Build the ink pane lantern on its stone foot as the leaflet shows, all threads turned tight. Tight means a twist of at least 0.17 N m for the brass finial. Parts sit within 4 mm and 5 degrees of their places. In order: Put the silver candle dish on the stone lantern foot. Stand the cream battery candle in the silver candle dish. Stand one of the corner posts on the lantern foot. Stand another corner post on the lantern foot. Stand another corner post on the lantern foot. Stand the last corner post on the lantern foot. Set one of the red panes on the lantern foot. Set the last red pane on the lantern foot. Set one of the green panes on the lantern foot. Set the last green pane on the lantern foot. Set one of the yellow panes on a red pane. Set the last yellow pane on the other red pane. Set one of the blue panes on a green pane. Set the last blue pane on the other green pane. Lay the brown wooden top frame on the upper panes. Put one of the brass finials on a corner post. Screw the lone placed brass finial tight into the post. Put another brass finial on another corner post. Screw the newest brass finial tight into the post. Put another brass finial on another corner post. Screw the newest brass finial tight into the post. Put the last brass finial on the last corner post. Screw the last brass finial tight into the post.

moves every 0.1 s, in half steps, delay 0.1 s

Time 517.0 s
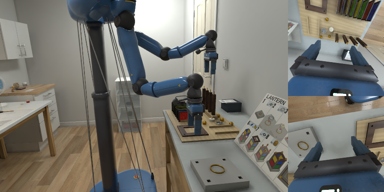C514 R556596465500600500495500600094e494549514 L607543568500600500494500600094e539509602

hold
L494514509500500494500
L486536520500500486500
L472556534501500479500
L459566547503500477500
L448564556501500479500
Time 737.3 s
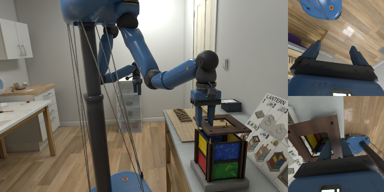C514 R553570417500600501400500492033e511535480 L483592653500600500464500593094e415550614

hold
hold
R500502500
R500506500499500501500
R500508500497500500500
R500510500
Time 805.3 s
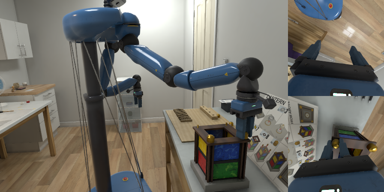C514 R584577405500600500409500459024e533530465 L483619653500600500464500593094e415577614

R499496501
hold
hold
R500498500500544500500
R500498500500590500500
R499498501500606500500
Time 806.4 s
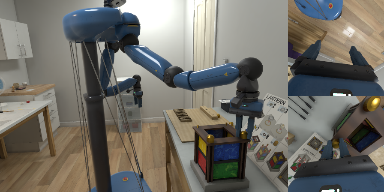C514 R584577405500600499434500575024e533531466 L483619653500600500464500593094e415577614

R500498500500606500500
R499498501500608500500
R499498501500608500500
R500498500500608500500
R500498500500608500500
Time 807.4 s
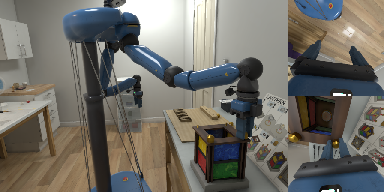C514 R584577405500600500597500523024e533531466 L483619653500600500464500593094e415577614

R500498500500606500500
R500498500500608500500
R499498501500608500500
R499498501500606500500
R499498501500608500500
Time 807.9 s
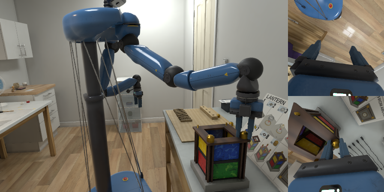C514 R584577405500600500571500429024e533530466 L483619653500600500464500593094e415577614

R500498500500608500500
R500498500500608500500
R499498501500608500500
R499498501500606500500
R499498501500598500510
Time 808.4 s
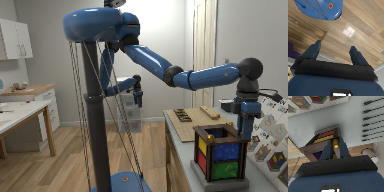C514 R584577405500600500476500403024e533531465 L483619653500600500464500593094e415577614

R500498500500558500509
R500498500500516500500
R499498501500496500500
R499498501500482500500
R500500500500448500500
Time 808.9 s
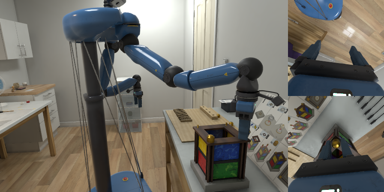C514 R584577405500600500446500416033e533531466 L483619653500600500464500593094e415577614

R500500500500412500500
R500498500500398500500
R500498500500394500500
R500500500500394500500
R500500500500394500500
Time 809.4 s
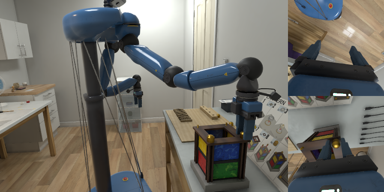C514 R584577405500600500529500404033e533530465 L483619653500600500464500593094e415577614

R500498500500394500500
R500498500500394500500
R499500501500396500500
R499500501500394500500
R500500500500394500500
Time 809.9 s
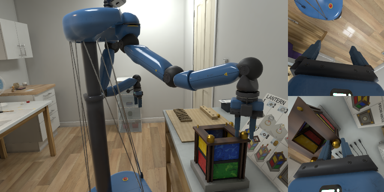C514 R584577405500600500596500473033e533531465 L483619653500600500464500593094e415577614

R500498500500394500500
R500498500500394500500
R500500500500396500500
R500500500500396500500
R500500500499394501500
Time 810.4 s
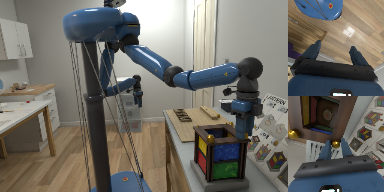C514 R584577405500600500574500568033e533530465 L483619653500600500464500593094e415577614

R500500500499394501500
R499500501500394500500
R499498501500394500500
R499498499500394500500
R500500500500394500500
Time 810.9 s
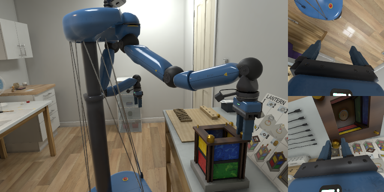C514 R584577405500600500481500598033e533531465 L483619653500600500464500593094e415577614

R500500500500396500500
R500500500500394500500
R500498500500394500500
R500498500500394500500
R500498500500396500467
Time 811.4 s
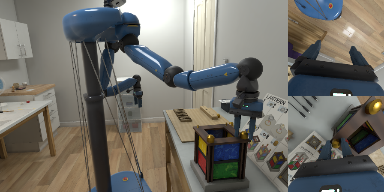C514 R584577405500600500407500536033e533530465 L483619653500600500464500593094e415577614

R500500500500396500500
R500500500500402500500
R500500500500438500500
R499500501500476500500
R499500501500494500500
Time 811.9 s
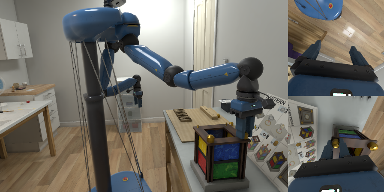C514 R584577405500600500408500460024e533530465 L483619653500600500464500593094e415577614

hold
hold
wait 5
R500502500
hold
hold
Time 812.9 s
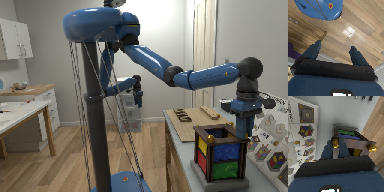C514 R584577405500600500409500459024e533530465 L483619653500600500464500593094e415577614

R500502500500546500500
R500502500500592500500
R500502500500606500500
R500502500500608500500
R500502500500608500500
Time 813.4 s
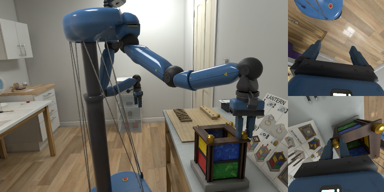C514 R584577405500600500405500532024e533530465 L483619653500600500464500593094e415577614

R500502500500608500500
R500502500500608500500
R500502500500608500500
R500502500500608500500
R500502500500608500500
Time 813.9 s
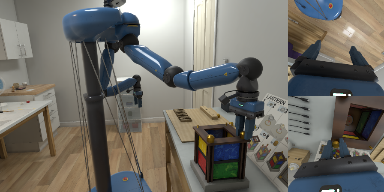C514 R584577405500600499478501598024e533531466 L483619653500600500464500593094e415577614

R500502500500610500500
R500502500500610500500
R499502501500608500500
R499502501500608500500
R500502500501608501500
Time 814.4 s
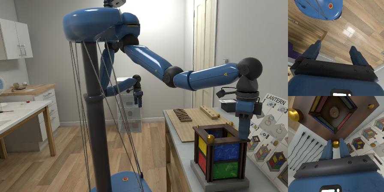C514 R584577405500600499573500569024e533531466 L483619653500600500464500593094e415577614

R500502500503608500500
R500502500500608500500
R500502500500606500500
R500502500500606500500
R500502500500608500500
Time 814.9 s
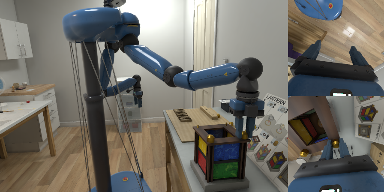C514 R584577405500600500596500473024e533530465 L483619653500600500464500593094e415577614

R500502500500608500500
R500502500500608500500
R500502500500608500500
R500502500500608500500
R500502500501608501500
